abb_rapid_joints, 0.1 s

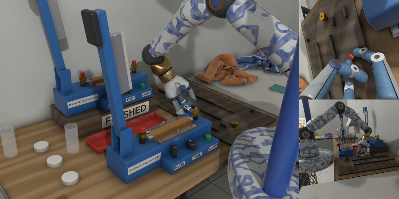R joints -50 51 -8 86 -12 78 -24, 393 227 28, -19 -59 -79, 23 75 -62, 28, tips 0 28 102, 16 9 147, -17 9 147. Torso joints 470. Base. Camera -540 471 528, 90 -8 -43, -8 -100 3
MoveAbsJ [-49.7,51.1,-7.6,85.6,-11.9,78.0,-23.6], vmax, fine, tool0;
g_MoveTo 28.4;
Set_thumb [0.0,28.3,101.8];
Set_index [16.5,9.5,146.8];
Set_middle [-16.8,9.4,146.7];
Set_torso [469.6];
Set_base [0.0,0.0,0.0];

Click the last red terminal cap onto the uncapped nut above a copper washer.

MoveAbsJ [-49.7,51.2,-7.6,85.5,-11.9,77.9,-23.6], vmax, fine, tool0;
g_MoveTo 27.9;
Set_thumb [0.0,28.2,102.1];
Set_index [16.2,9.4,146.7];
Set_middle [-16.4,9.3,146.8];
Set_base [-0.1,0.2,0.0];
